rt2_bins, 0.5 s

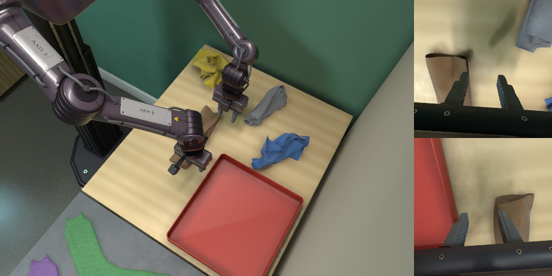R 514 -89 857, -1 9 -100, -100 0 1, 45. L 507 131 858, -1 -8 -100, 100 0 -1, 44. Base. Camera 799 -510 1957, -24 42 -88, 85 53 2

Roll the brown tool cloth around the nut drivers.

0 126 128 135 127 127 128 150 127 128 134 127 127 128 153 128 128 128
